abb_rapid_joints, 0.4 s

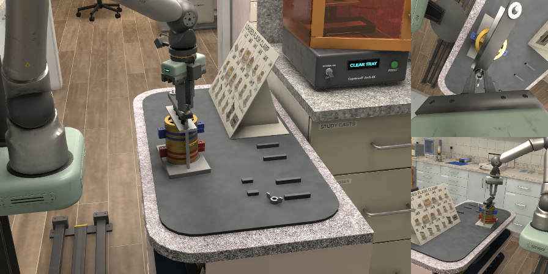R joints 77 23 87 122 -27 59 -105, 417 -18 204, 0 0 -100, 78 63 0, 18. Torso joints 482. Base. Camera 283 -1300 741, 13 89 -44, 99 -15 -3
MoveAbsJ [76.8,23.1,86.9,122.1,-26.8,59.3,-104.8], vmax, fine, tool0;
g_MoveTo 17.6;
Set_torso [481.7];
Set_base [0.0,0.0,0.0];

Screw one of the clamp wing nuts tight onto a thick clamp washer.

MoveAbsJ [70.8,12.0,74.3,122.2,-14.3,55.2,-67.8], vmax, fine, tool0;
g_MoveTo 10.1;
Set_base [0.0,-0.1,0.0];
